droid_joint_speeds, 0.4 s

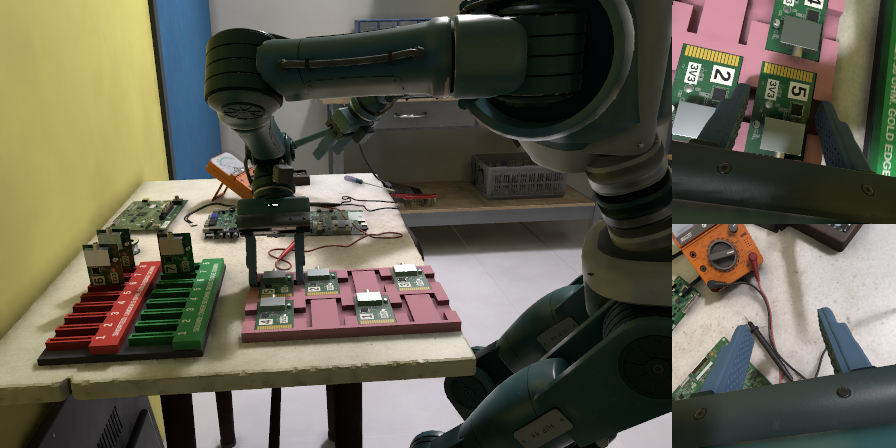R joints 59 54 -70 118 -150 79 74, 532 -242 841, 68 -12 -72, -19 -98 -2, 58. L joints 88 20 -119 86 95 -100 6, 400 196 749, -32 54 -78, 86 50 -1, 59. Torso joints 301. Base. Camera -43 876 1116, 42 -84 -33, -90 -44 -2

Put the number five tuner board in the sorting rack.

[0.00, 0.00, 0.00, 0.00, 0.00, 0.00, 0.00, 0.47, -0.03, -0.01, -0.01, -0.03, -0.02, 0.02, -0.01, 0.47, 0.000, 0.000, 0.000, 0.000]
